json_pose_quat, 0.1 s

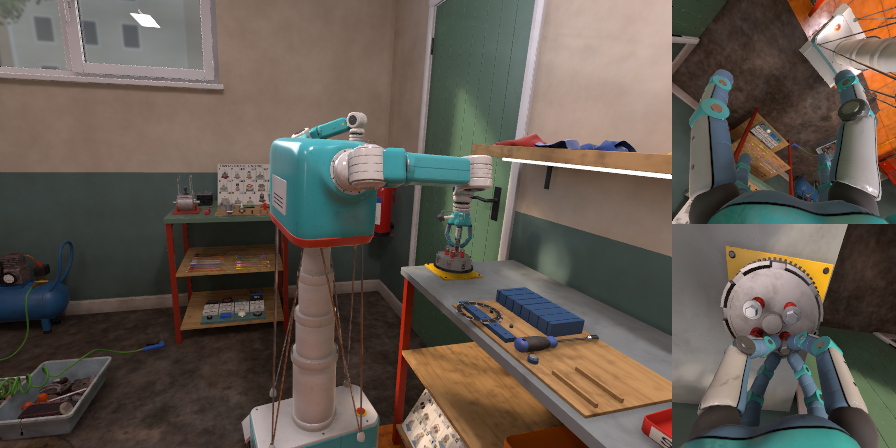R 523 -84 100, -1 0 -100, 70 71 -1, 16, tips 0 -14 124, 15 0 123, 0 15 123, -15 0 123. L 299 363 330, 0 0 -100, 0 -100 0, 126, tips 0 73 123, 73 0 123, 0 -73 123, -73 0 123. Base. Camera -366 -1096 482, 36 90 -24, 93 -36 3
{"right": {"position": [0.523, -0.084, 0.100], "rotation": [0.002, -0.379, -0.925, 0.002], "gripper": 0.016, "thumb": [0.000, -0.014, 0.124], "index": [0.015, 0.000, 0.123], "middle": [0.000, 0.015, 0.123], "ring": [-0.015, 0.000, 0.123]}, "left": {"position": [0.299, 0.363, 0.330], "rotation": [0.000, 1.000, -0.001, 0.000], "gripper": 0.126, "thumb": [0.000, 0.073, 0.123], "index": [0.073, 0.000, 0.123], "middle": [0.000, -0.073, 0.123], "ring": [-0.073, 0.000, 0.123]}, "base": [0.000, 0.000, 0.000]}

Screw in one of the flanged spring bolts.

{"right": {"position": [0.523, -0.083, 0.099], "rotation": [0.002, -0.380, -0.925, 0.002], "gripper": 0.010, "thumb": [0.000, -0.010, 0.122], "index": [0.010, 0.000, 0.121], "middle": [0.000, 0.010, 0.121], "ring": [-0.010, 0.000, 0.121]}}
